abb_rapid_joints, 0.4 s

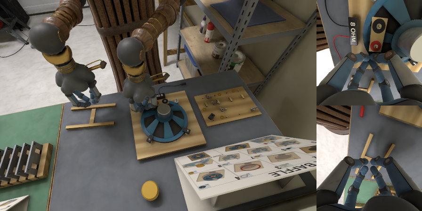R joints 9 -19 4 121 1 -101 28, 382 -313 103, 0 0 -100, 76 -64 0, 17, tips 0 -18 179, 18 0 179, 0 18 178, -18 0 179. L joints -20 10 -25 86 4 -95 -94, 473 -109 55, 0 1 -100, 77 64 0, 13, tips 0 16 176, 11 1 176, -1 -17 176, -12 1 176. Torso joints 623. Base. Camera 860 -173 621, -53 18 -83, 39 92 -4
T_ROB_R: MoveAbsJ [8.5,-18.9,3.6,120.5,1.2,-101.4,28.5], vmax, fine, tool0;
T_ROB_R: g_MoveTo 16.6;
T_ROB_R: Set_thumb [0.0,-18.1,178.9];
T_ROB_R: Set_index [18.3,0.0,178.6];
T_ROB_R: Set_middle [-0.2,18.0,178.4];
T_ROB_R: Set_ring [-17.6,0.1,178.5];
T_ROB_L: MoveAbsJ [-20.3,9.7,-25.4,85.9,3.9,-94.9,-94.3], vmax, fine, tool0;
T_ROB_L: g_MoveTo 13.0;
T_ROB_L: Set_thumb [0.0,15.9,176.3];
T_ROB_L: Set_index [11.2,0.6,176.5];
T_ROB_L: Set_middle [-0.5,-16.7,176.3];
T_ROB_L: Set_ring [-11.8,0.7,176.4];
Set_torso [622.7];
Set_base [0.0,0.0,0.0];

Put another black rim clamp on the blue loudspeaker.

T_ROB_R: Set_thumb [0.0,-17.9,178.9];
T_ROB_R: Set_index [18.4,0.1,178.5];
T_ROB_R: Set_middle [-0.3,18.4,178.6];
T_ROB_R: Set_ring [-18.0,0.2,178.7];
T_ROB_L: g_MoveTo 29.6;
T_ROB_L: Set_thumb [0.0,24.3,178.7];
T_ROB_L: Set_index [25.0,-0.1,178.6];
T_ROB_L: Set_middle [0.1,-24.2,178.7];
T_ROB_L: Set_ring [-24.5,0.1,178.6];
Set_base [0.1,0.1,0.0];
